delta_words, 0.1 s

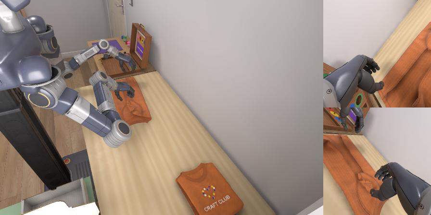R -192 712 861, 10 99 8, 71 -13 69, 38, tips 15 21 124, 21 73 125, 4 73 125, -13 74 122, -28 75 109. L -207 715 1152, 18 98 0, -98 18 4, 37, tips 15 -21 124, 21 -73 126, 4 -73 125, -13 -74 122, -28 -76 109. Base. Camera 828, 2 68 74, 100 -4 0

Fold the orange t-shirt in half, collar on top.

R down 5 near 7 ccw 5 tipleft 1 open 1t500500500i500500500m500500500r500500500l500500500 L right 15 down 1 near 23 tipaway 1 cw 6 tipleft 1 close 1t500500500i500500500m500500500r500500500l500500500 B500500500
